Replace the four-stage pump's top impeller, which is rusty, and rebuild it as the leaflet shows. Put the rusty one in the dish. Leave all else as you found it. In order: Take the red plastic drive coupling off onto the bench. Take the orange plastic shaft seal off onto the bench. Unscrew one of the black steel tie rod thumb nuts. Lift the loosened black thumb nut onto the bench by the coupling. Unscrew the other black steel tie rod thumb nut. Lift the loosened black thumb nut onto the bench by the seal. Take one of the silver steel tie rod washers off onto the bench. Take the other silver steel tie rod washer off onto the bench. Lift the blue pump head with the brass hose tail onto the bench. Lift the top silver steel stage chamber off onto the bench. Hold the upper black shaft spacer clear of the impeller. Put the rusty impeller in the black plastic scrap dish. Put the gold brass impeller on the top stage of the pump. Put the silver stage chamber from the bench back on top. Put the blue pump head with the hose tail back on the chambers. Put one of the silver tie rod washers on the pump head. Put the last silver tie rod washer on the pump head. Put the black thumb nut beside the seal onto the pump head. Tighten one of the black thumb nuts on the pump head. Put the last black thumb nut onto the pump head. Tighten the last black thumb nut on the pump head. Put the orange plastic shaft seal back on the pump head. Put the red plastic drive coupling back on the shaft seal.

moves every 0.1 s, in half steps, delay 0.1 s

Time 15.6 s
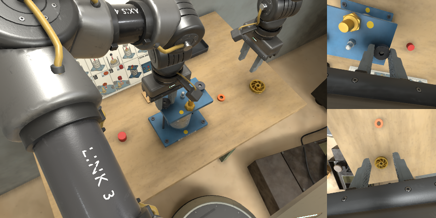C561 R572638367499600500450500587044e627542370 L506638329500600500419500441028e465542292

R516458509 L500500500500388500500
R509472504 L500500500500390500500
R504486501 L500500500500390500500e502502501
L500500500500390500500e504492501
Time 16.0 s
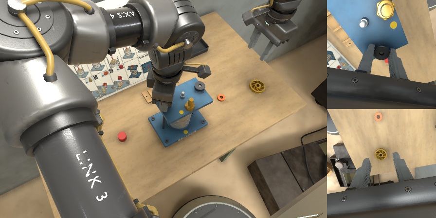C561 R575628368500600500450500587044e632536368 L506638329500600500489500401028e463546293

L500500500500388500500
L500500500500390500500e500502500
L500500500500390500500e503492499
L500500500500390500500
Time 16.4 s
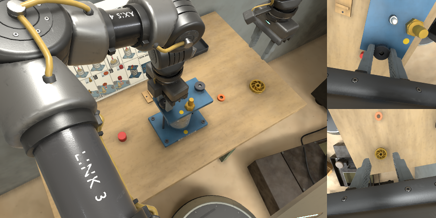C561 R575628368500600500450500587044e632536368 L506638329500600500573500432028e463545293

L500500500500390500500
L500500500500404500500e493516500
L500500500500446500500
hold
